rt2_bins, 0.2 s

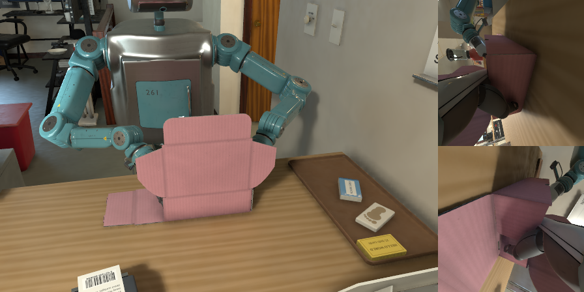R 625 -24 26, 79 -5 -60, 2 100 -6, 0, tips 16 46 122, 18 59 124, 4 57 125. L 613 200 28, 70 0 -71, -2 100 -2, 3, tips 13 -40 122, 19 -58 123, 4 -59 123. Base. Camera 1363 -27 593, -87 17 -47, 18 98 1

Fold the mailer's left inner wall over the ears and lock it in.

0 128 127 129 128 135 126 255 127 127 128 128 131 128 128 131 128 128 128 131 128 128 128 255 128 128 128 128 128 128 128 128 128 128 128 128
